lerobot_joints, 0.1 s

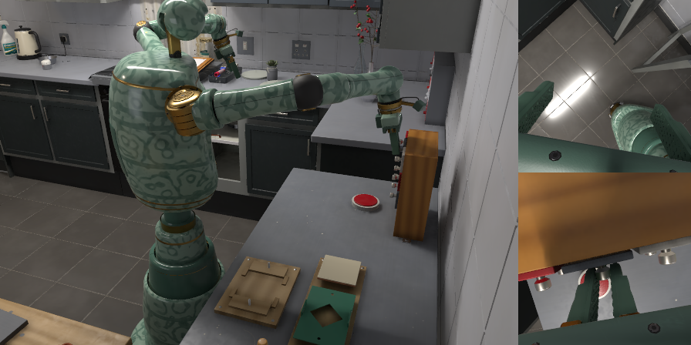R joints 110 28 -116 53 -107 91 -148, 651 -315 247, 19 -14 -97, -59 -81 0, 14. L joints 54 113 -33 129 131 -90 52, 330 439 327, 34 -1 -94, -1 -100 1, 110. Torso joints 385. Base. Camera -78 -1383 807, 24 86 -46, 96 -28 -2
{"right_j1.pos": 110.4, "right_j2.pos": 27.6, "right_j3.pos": -116.2, "right_j4.pos": 52.8, "right_j5.pos": -106.7, "right_j6.pos": 91.4, "right_j7.pos": -147.9, "right_grip.pos": 13, "left_j1.pos": 53.8, "left_j2.pos": 112.7, "left_j3.pos": -33.5, "left_j4.pos": 129.1, "left_j5.pos": 131.4, "left_j6.pos": -90.2, "left_j7.pos": 51.6, "left_grip.pos": 100, "t1.pos": 384.5, "forward.pos": 0.0, "left.pos": 0.0, "turn_left.pos": 0.0}

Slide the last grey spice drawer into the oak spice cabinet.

{"right_j1.pos": 109.9, "right_j2.pos": 26.9, "right_j3.pos": -116.2, "right_j4.pos": 50.8, "right_j5.pos": -106.5, "right_j6.pos": 91.3, "right_j7.pos": -149.1, "right_grip.pos": 0, "left_j1.pos": 53.6, "left_j2.pos": 112.5, "left_j3.pos": -33.3, "left_j4.pos": 129.0, "left_j5.pos": 131.3, "left_j6.pos": -90.3, "left_j7.pos": 51.8, "left_grip.pos": 100, "t1.pos": 384.6, "forward.pos": -0.1, "left.pos": -0.1, "turn_left.pos": 0.0}
